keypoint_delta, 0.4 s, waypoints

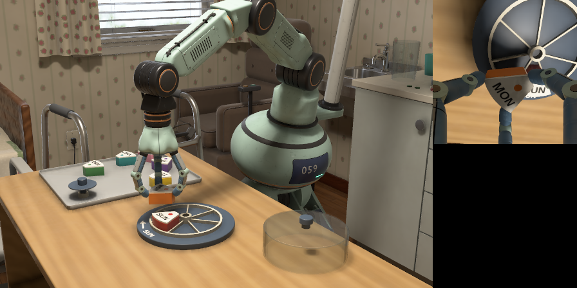R -131 466 1173, -1 100 -1, 15 -1 -99, 60, tips 0 -36 146, 36 20 146, -31 19 146. Base. Camera 556, 0 30 96, 100 0 0

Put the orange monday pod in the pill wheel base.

R501506493496499484507500518t500503499i490494498m505500499 B500500500
